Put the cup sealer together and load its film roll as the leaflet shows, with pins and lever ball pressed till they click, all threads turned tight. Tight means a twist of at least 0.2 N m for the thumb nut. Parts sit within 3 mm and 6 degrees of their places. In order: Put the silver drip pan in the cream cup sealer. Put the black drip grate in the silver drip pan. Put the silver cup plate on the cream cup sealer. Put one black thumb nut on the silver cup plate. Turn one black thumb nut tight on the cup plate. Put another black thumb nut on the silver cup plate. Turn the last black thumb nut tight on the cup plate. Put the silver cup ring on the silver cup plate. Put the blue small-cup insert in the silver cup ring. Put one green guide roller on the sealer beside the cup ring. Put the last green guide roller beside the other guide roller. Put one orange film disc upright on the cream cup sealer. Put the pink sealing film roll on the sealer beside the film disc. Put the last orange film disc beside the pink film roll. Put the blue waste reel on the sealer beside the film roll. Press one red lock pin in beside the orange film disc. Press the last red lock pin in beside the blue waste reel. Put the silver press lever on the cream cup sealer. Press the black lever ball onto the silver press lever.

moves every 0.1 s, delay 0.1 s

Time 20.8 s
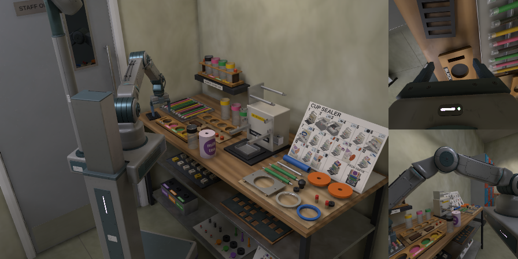C527 R427738790500600500591500540096e418631718

R475509526501501500500
R484504517501501500500
R492500509
hold
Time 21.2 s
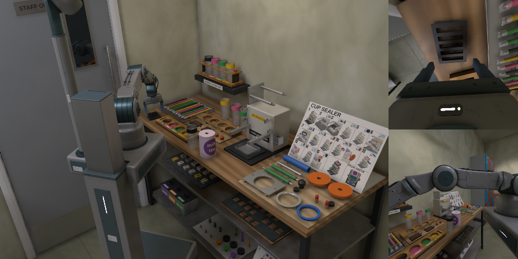C527 R416742801501600500592500539096e412648721

hold
hold
hold
hold
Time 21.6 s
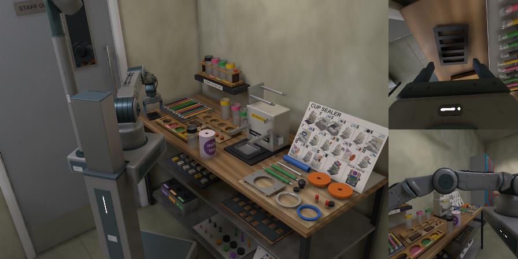C527 R415742802500600500592500539096e412650721

R501506499
R501513499
R501517499
R500515499
R500509499
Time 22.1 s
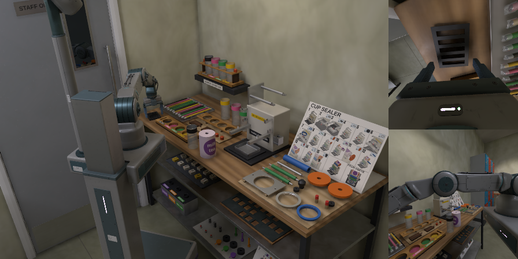C527 R416746802500600500592500539096e412653721

hold
hold
R500500500500500500472
hold
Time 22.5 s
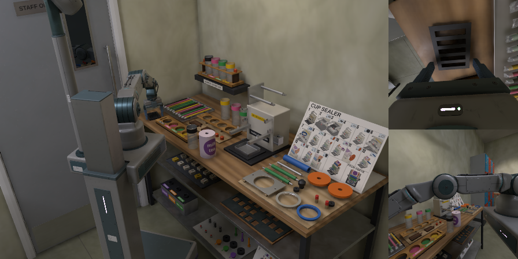C527 R416749802500600500592500539096e412655721

hold
hold
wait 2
R500492499
R502484498
